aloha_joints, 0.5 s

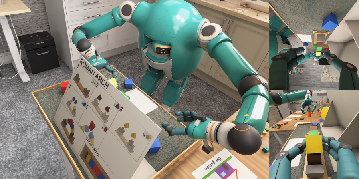R joints 56 58 -28 120 93 -38 63, 493 -24 127, 26 91 -32, 96 -27 0, 35, tips 0 -26 145, 12 26 147, -12 26 146. L joints 80 70 -35 58 -47 106 -1, 540 305 155, -23 -81 -53, 96 -28 0, 52, tips 0 35 145, 12 -34 146, -12 -34 146. Torso joints 377. Base. Camera 995 424 648, -65 -41 -64, -58 81 8
[1.391, 1.223, -0.603, 1.010, -0.818, 1.851, -0.014, 0.42, 0.000, 0.035, 0.145, 0.012, -0.034, 0.146, -0.012, -0.034, 0.146, 0.983, 1.014, -0.490, 2.089, 1.616, -0.670, 1.101, 0.28, 0.000, -0.026, 0.145, 0.012, 0.026, 0.147, -0.012, 0.026, 0.146, 0.377, 0.000, 0.000, 0.000]

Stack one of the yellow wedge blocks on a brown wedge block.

[1.391, 1.223, -0.603, 1.010, -0.818, 1.852, -0.014, 0.42, 0.000, 0.036, 0.145, 0.012, -0.034, 0.146, -0.012, -0.034, 0.146, 0.970, 0.986, -0.520, 2.070, 1.589, -0.659, 1.082, 0.16, 0.000, -0.012, 0.140, 0.012, 0.013, 0.143, -0.012, 0.014, 0.143, 0.377, 0.000, 0.000, 0.000]
